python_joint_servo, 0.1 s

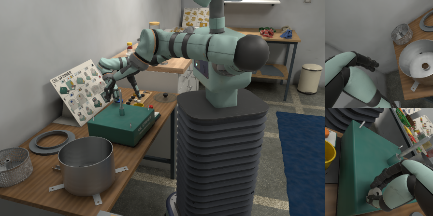R joints 37 51 -24 71 133 -114 -56, 464 -328 870, 0 2 -100, -26 97 2, 12, tips 12 25 104, 19 48 104, 6 52 105. L joints 101 96 -82 123 103 -73 71, 460 290 1145, 0 0 -100, -100 8 0, 81, tips 13 10 103, 18 -89 104, 3 -90 105. Torso joints 286. Base. Camera 521 1124 1501, -20 -88 -43, -97 23 -1
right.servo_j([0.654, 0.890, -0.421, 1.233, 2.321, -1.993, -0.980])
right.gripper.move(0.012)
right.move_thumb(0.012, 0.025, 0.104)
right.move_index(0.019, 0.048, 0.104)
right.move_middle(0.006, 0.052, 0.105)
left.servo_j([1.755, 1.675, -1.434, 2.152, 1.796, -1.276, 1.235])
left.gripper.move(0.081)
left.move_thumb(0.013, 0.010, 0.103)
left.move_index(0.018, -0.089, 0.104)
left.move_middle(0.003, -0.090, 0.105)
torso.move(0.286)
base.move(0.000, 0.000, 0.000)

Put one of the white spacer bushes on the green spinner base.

right.servo_j([0.659, 0.885, -0.427, 1.217, 2.328, -2.000, -0.981])
right.gripper.move(0.000)
right.move_thumb(0.012, 0.040, 0.099)
right.move_index(0.020, 0.046, 0.104)
right.move_middle(0.005, 0.040, 0.100)
